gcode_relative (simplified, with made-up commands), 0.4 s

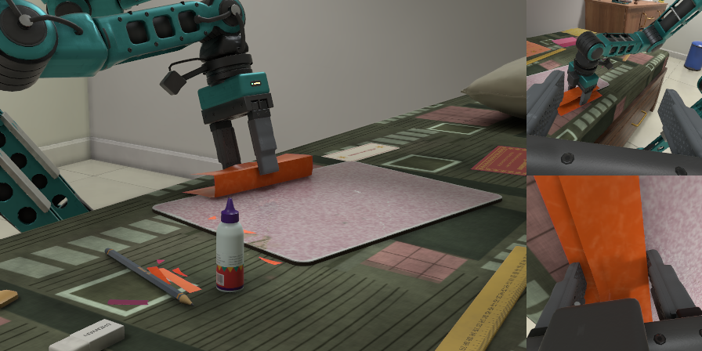R 465 -260 26, 18 -27 -94, 52 -79 33, 63. L 436 109 279, -22 -97 -7, -97 23 -9, 94. Camera 297 -1350 299, 16 95 -25, 99 -17 1

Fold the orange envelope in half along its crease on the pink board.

T1 G91 G1 X-5.0 Y8.0 Z-0.5 A-3.1 B-2.1 C0.0 S51.0
